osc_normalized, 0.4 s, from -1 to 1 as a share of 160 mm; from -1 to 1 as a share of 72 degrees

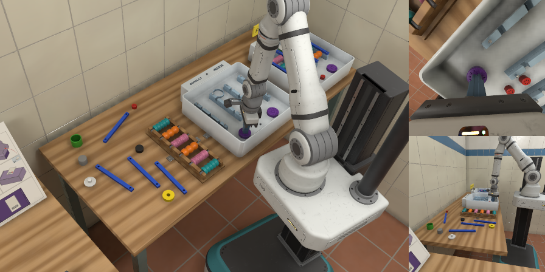R 25 -328 60, 0 0 -100, -40 -92 0, 0. Base. Camera 796 485 1255, -38 -54 -75, -85 51 7

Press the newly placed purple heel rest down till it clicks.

[0.004, -0.001, 0.085, 0.000, 0.000, 0.000, 1.00, 0.000, 0.000, 0.000]
